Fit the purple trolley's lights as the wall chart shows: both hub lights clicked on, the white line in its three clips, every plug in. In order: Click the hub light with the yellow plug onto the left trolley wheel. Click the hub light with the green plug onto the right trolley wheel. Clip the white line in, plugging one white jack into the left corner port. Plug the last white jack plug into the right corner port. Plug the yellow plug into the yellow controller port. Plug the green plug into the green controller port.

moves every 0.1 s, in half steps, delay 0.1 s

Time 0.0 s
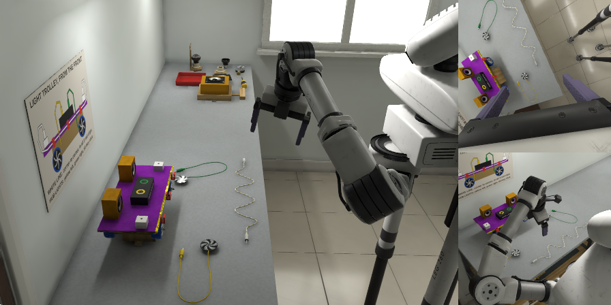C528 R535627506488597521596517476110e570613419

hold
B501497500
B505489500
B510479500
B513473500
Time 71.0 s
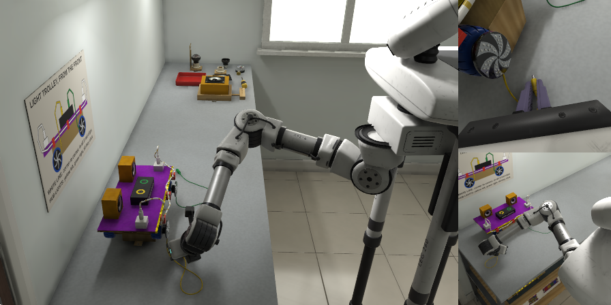C528 R471717496469574559588500547010e519636539

R530442516474508512500
R546444523463512516500
R555444527455514518500
R555442529451516519500
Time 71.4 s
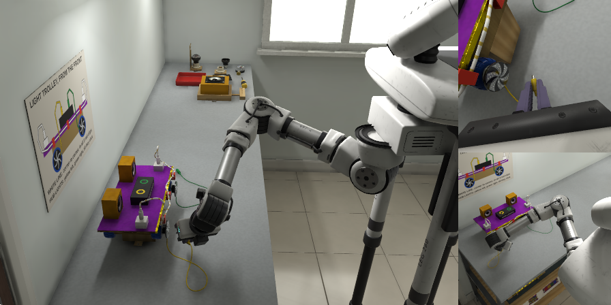C528 R477705499465581547590515541010e528630552

R545440529448518515500
R531438528445520512500
R510434527445520510500
R487430525446520507500
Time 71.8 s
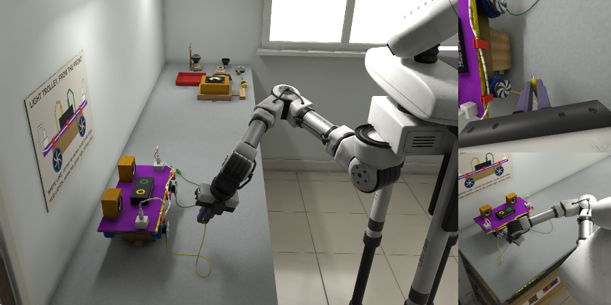C528 R486694505459589523591536523010e550629575

R464432524446518503500
R447440521445518502500
R434452518446518497500
R424462516448518495500
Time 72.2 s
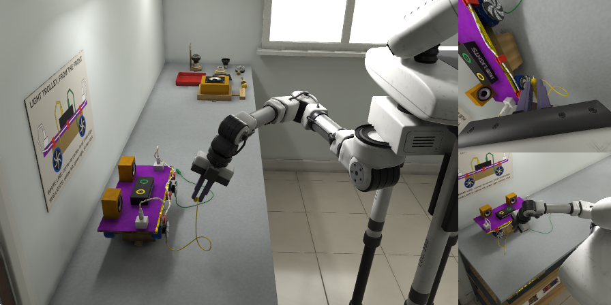C528 R480678510457589488590542489010e564639586

R415472512447518493500
R412478511447518491500
R410482509446516487500
R412482509450514486500
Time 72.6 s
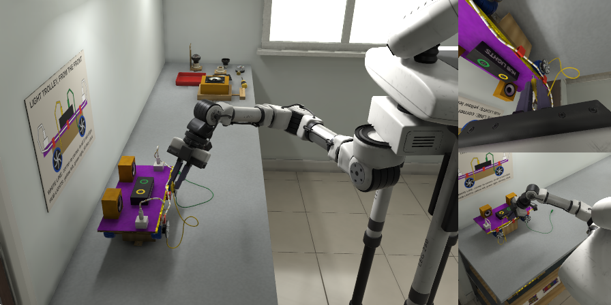C528 R463671513459581459589527463010e560651584

R419492511458510486500
R427500514467508489500
R445510512480506492500
R465516509
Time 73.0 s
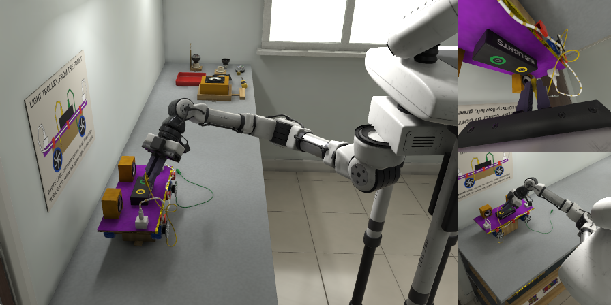C528 R445669516463569437587503451010e549658577

R483512506
R495504503500500500500
hold
R502500500
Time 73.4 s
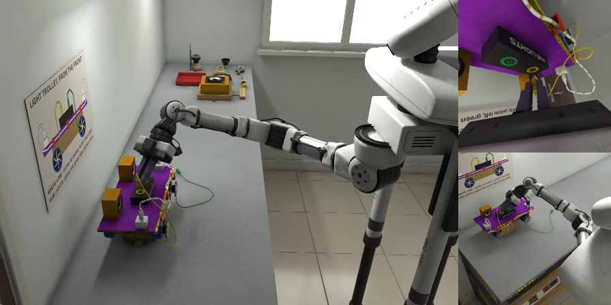C528 R440671517463567436587500450010e546659574

hold
R502502502
R503506503
R505506503502500500500
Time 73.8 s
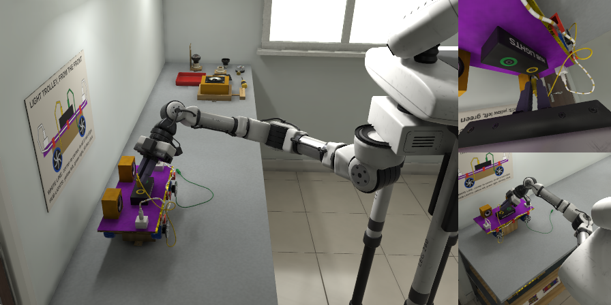C528 R440671517463567435587500450010e546659575

R504506501
R502508502
R500510500
R500510500
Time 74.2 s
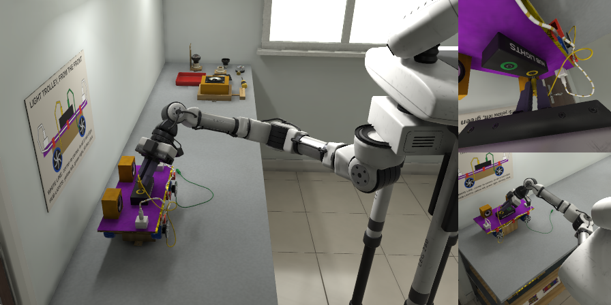C528 R441673518463568436587500450010e547660575

R500510500
R502512502
R502514502
R502516500
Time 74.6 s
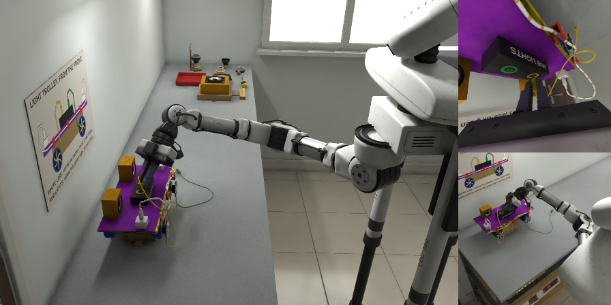C528 R441674518463567436587500450010e547661575

R502518500
R502520500
R500524500
R500526500
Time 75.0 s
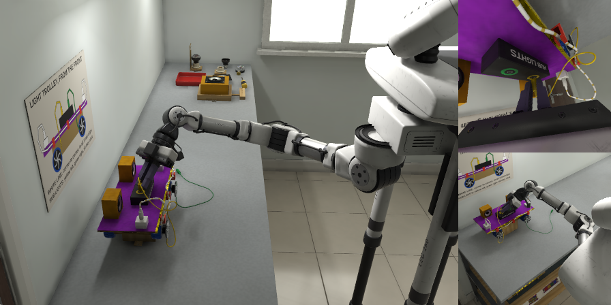C528 R441675518462566435586501450010e548662575

R502522500
R502524500
hold
hold
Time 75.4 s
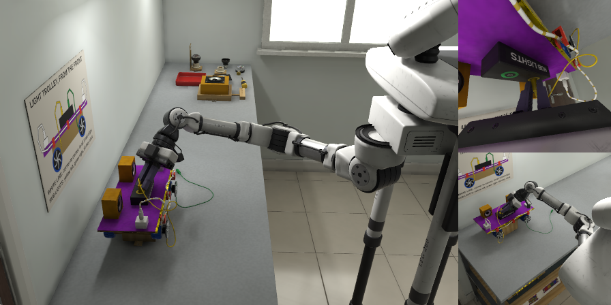C528 R441676518461565435586501450010e548663575

R502514500505498495514
R502504500
R504502499
R504502499503500495500
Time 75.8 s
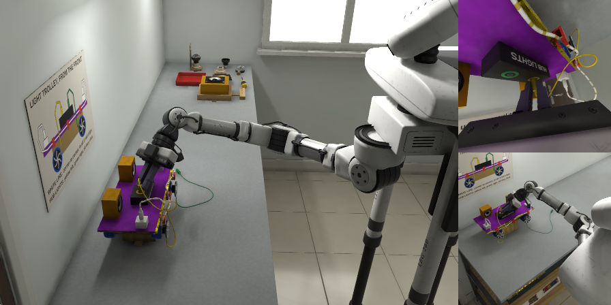C528 R441676518462566435587501450015e548663575

hold
hold
hold
hold
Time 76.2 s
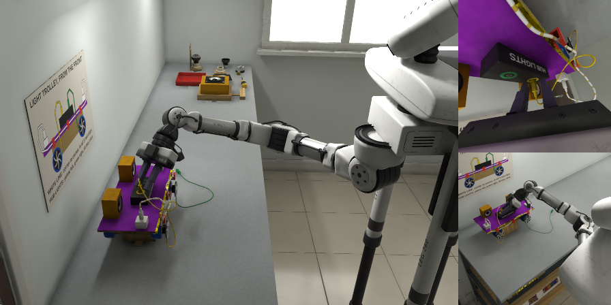C528 R441676518463568436587500450024e548662575

R510480518
R523462540e520490516
R538454563509498504500e536484527
R551460577520496508500
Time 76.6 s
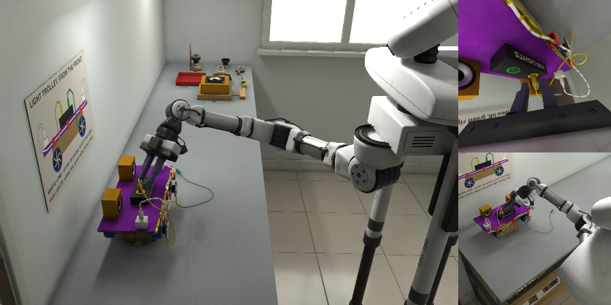C528 R444672522463568436587500450024e550660577

R563482585534492513500
R568506588547488517500
R570518589552484515500
R573518591554484513500
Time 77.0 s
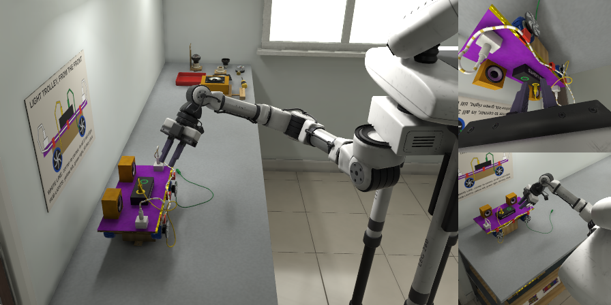C528 R458669542459579455588523459024e563655586

R573518591553484509500
R569518592555482507500
R554522591554482503500
R536526591553482501500
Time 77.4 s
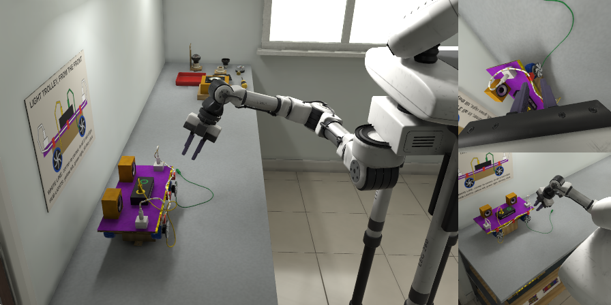C528 R473673562457589484590541485024e580650592

R511536590554480497500
R487542591554480495500
R466548589554482493500
R453552588553482491500
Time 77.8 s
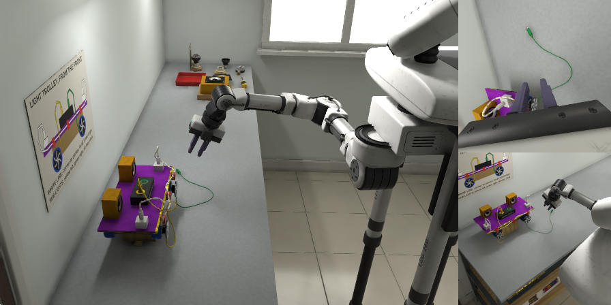C528 R475679579459590511591540511024e586644593

R447552589554482486500
R445552587554484484500
R447556587551486481500
R450562582547486482500
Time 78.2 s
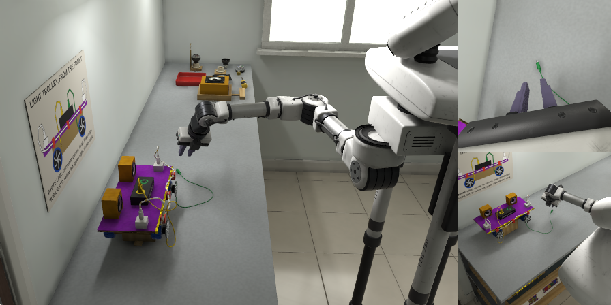C528 R463692601465583544591518538024e575642590

R462570561536490486500
R475574538521494491500
R485562517
R493546506502500500500
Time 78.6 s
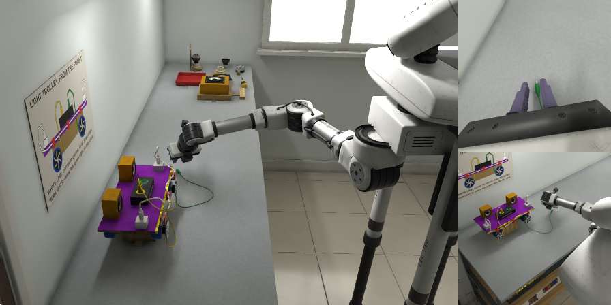C528 R456704612469575559589500546024e564646586

R498526500
hold
hold
hold
R500514498500502502500
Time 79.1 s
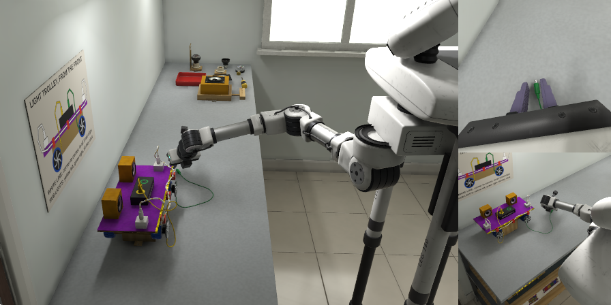C528 R456711613469574559589500546024e562649585

R502528498500504502500
R502532498
R500524500
R500512500
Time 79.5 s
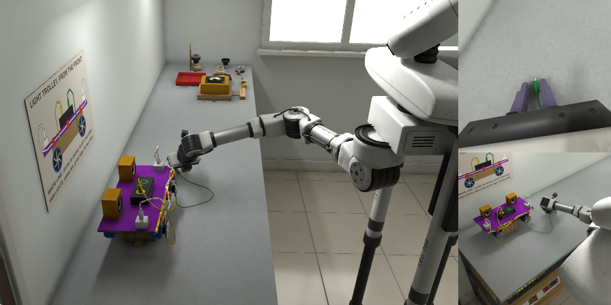C528 R456715613470574560590500545024e562652585

hold
hold
R500502500500502500476
hold
hold
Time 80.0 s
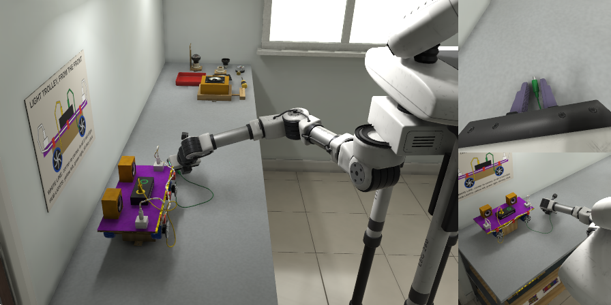C528 R456716613470574561590500544024e561653585

hold
R500504498498498500500
hold
hold
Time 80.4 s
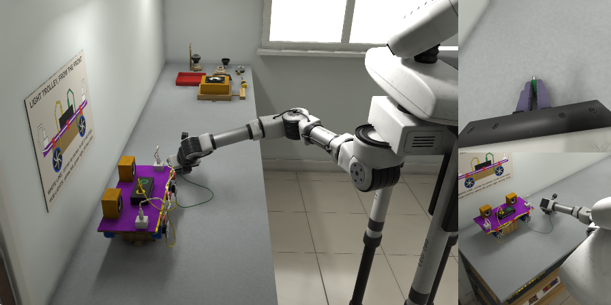C528 R456716613470574560590500544010e561653585

hold
R504478491494502501500
R512454479487504505500
R528442457476506513500
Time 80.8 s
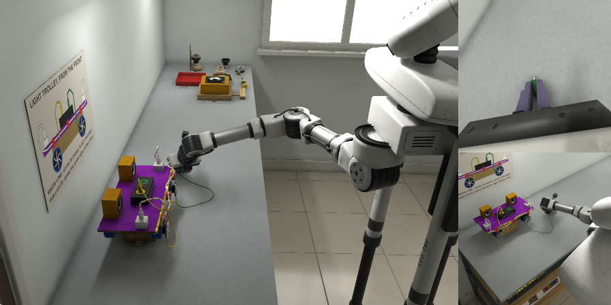C528 R456713611470575558590503544010e562652585

R543448434463510518500
R552448417453514518500
R555448411448516517500
R552446407446516516500
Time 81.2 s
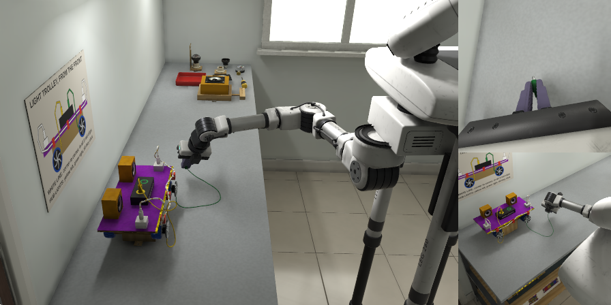C528 R466702597463585538591525532010e575649590

R547446406446518514500
R534444403445518510500
R521444397444518506500
R508446392446518503500
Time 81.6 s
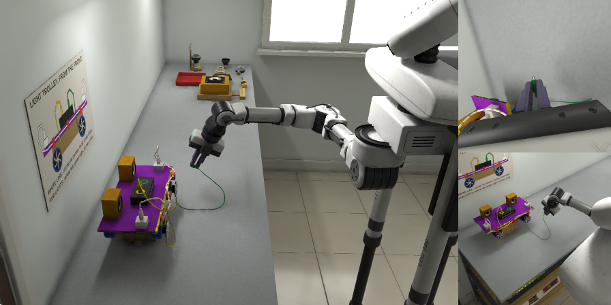C528 R475690576458590508591542506010e586652593

R495446391445518502500
R479448394444518498500
R465450403443516494500
R447456415445516491500
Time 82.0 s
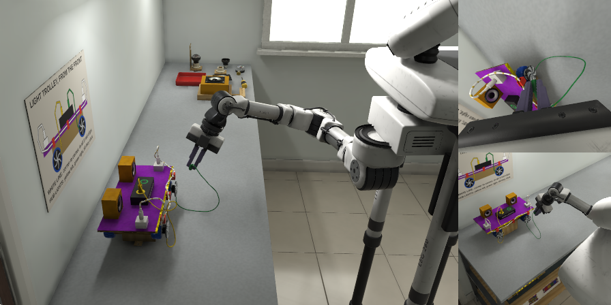C528 R474680556457588482589540480010e582656592

R431462427445516491500
R416468440447514489500
R406472453448512487500
R408484460456510487500
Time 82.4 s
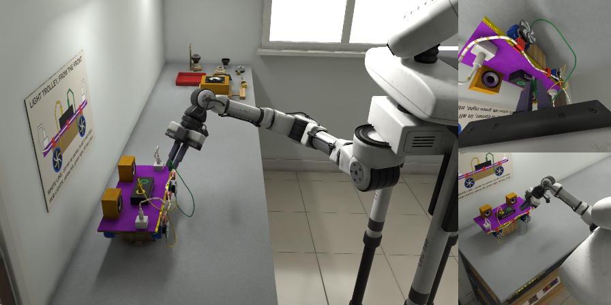C528 R457670539460576449588517456010e566659587

R419496466467508489500
R442508476482506494500
R464516485
R482512494
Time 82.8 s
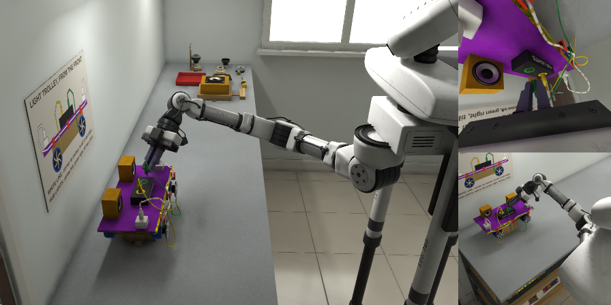C528 R442670532463567436587500450010e550660578

R496504499500500500500
R500500500
hold
R500502500
R500506502
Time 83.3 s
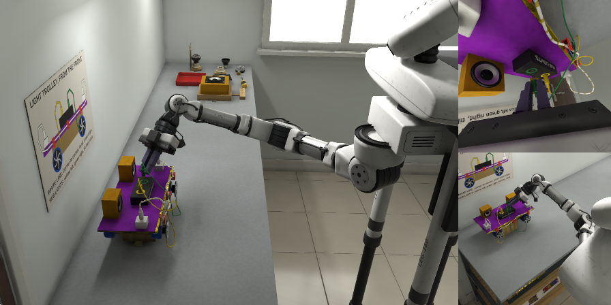C528 R441671531463567436586500450010e549660576

R500510502502500500500
R500510502
R500510500
R500510500
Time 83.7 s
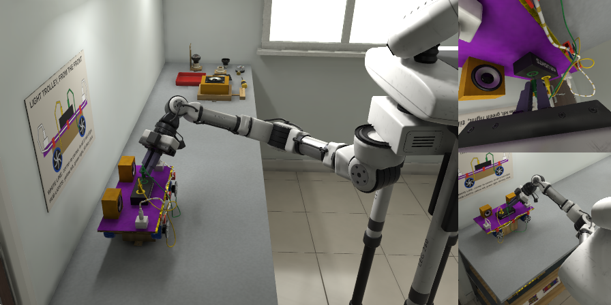C528 R441673532463567436586500450010e549661576

R500510500
R500512502
R500514502
R500516502
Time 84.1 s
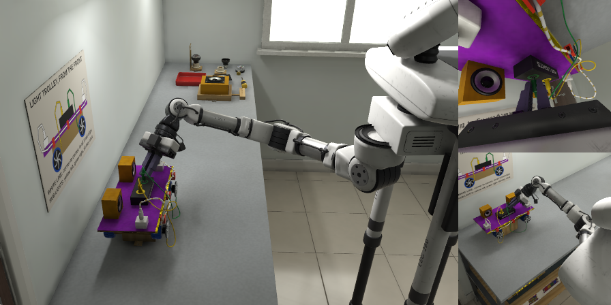C528 R441675532462567436586501450010e549662576

R500518500
R500520500
R500524500
R500526502
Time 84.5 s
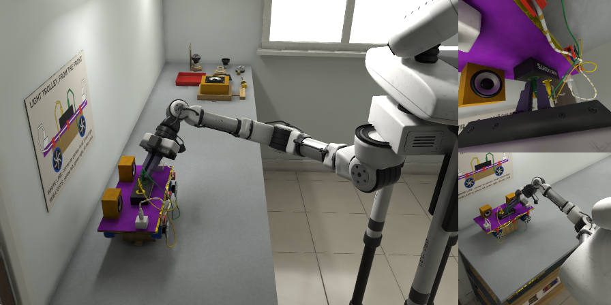C528 R441675532462566436586501450010e550663577

R500524502
hold
R500522500
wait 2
R500512502503500495514
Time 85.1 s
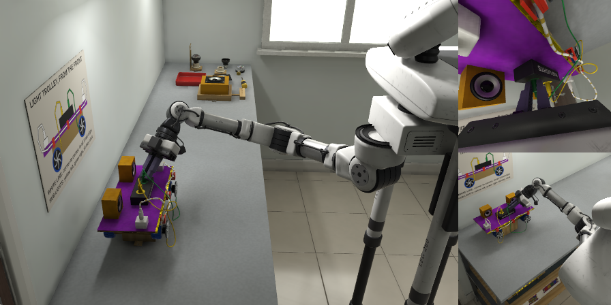C528 R441676532461566435586501450010e550664577

R500504502
R500502500
R500498500
hold
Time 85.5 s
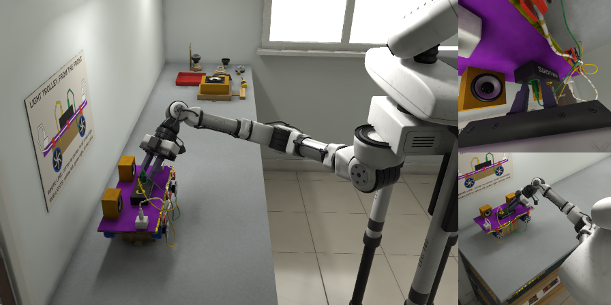C528 R441677532462567436586500450024e550663577

hold
hold
hold
R507480513
R516458525
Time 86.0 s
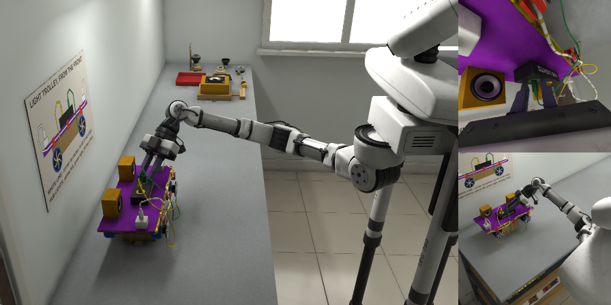C528 R441676532463567436586500450024e550663577

R530440535
R546436535
R571442528
R594454517e570504538
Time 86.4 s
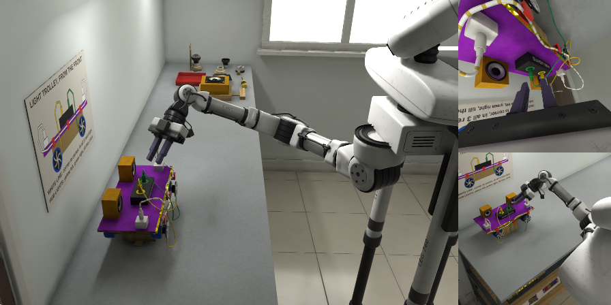C528 R447665538462567436586500449024e554658580

R603462511e577512537
R602468507e574510531
R591472503
R574478503
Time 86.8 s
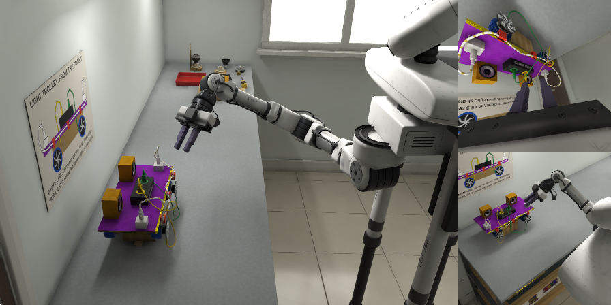C528 R471656541462567437586501449024e570659588

R554484503
R535490501
R518496500
hold
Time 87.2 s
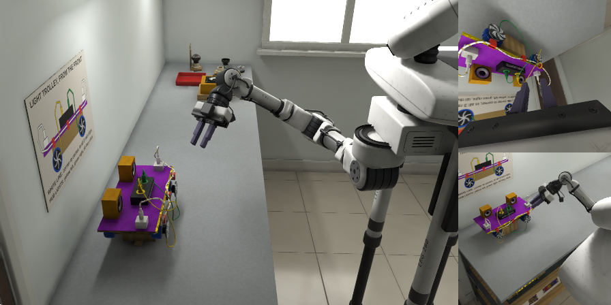C528 R481653542462567437586501449024e580660591

R500500500500498500500
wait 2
R500500500500500500540
R500500500500500500540
R500500500500500500540
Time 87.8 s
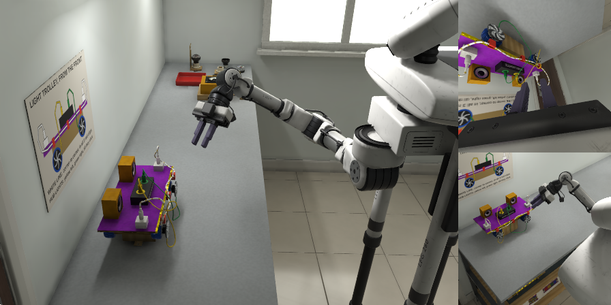C528 R481653542463567436587501450024e580660591

R500500500500500500540
R500500500500500500540
R500500500500500500540
R500500500500500500540
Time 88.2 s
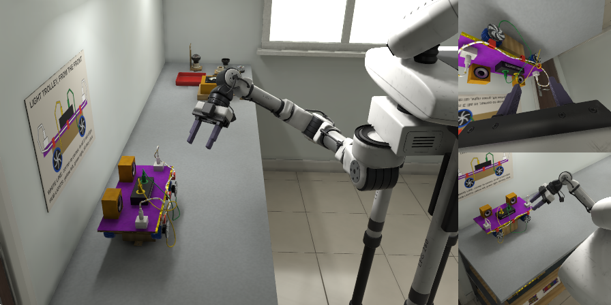C528 R481653542463567436587501450063e580660591

R500500500500500500540
R500500500500500500540
R500500500500500500540
R500500500500500500534
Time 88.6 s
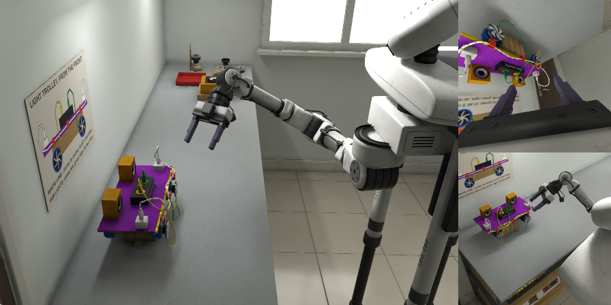C528 R481653542463567436587501450083e580660591

hold
hold
hold
hold
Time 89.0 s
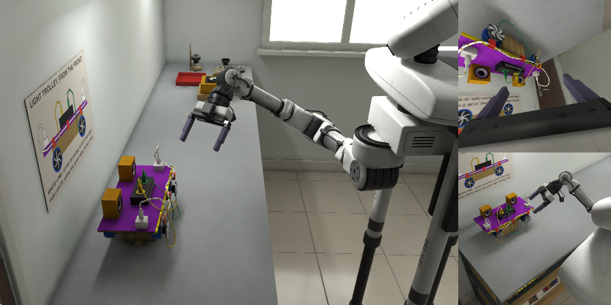C528 R481653542463567436587501450110e580660591

hold
hold
hold
hold
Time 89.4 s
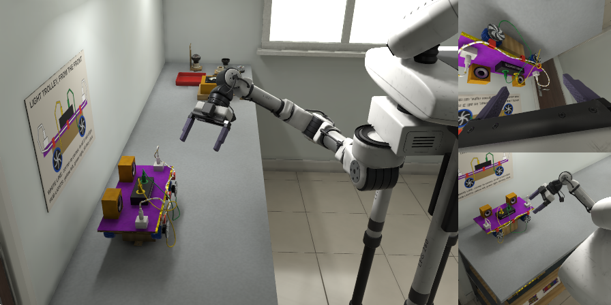C528 R481653542463567436587501450110e580660591

hold
hold
hold
hold
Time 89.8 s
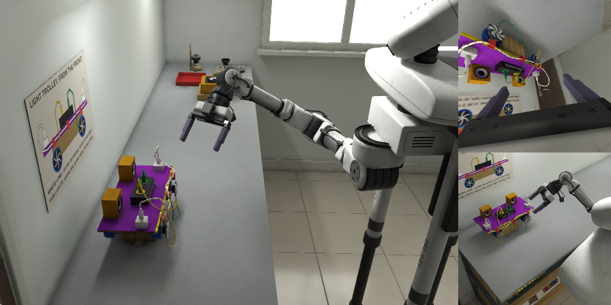C528 R481653542463567436587501450110e580660591

done
